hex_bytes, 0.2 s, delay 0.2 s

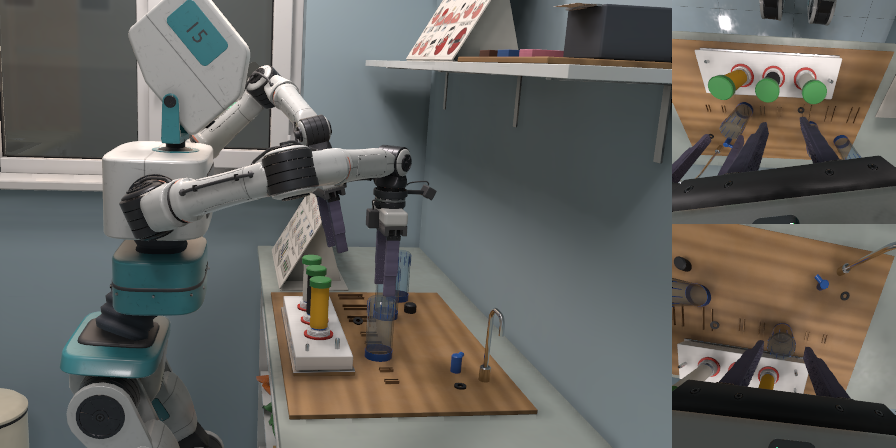R 122 447 1463, 0 100 0, 16 0 -99, 72. L 20 397 1594, 23 97 3, -32 5 95, 58. Base. Camera 619, 1 22 98, 100 -5 0

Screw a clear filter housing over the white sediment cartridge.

7FF8057FE8008008007005F48A890579E8B460470F800800800
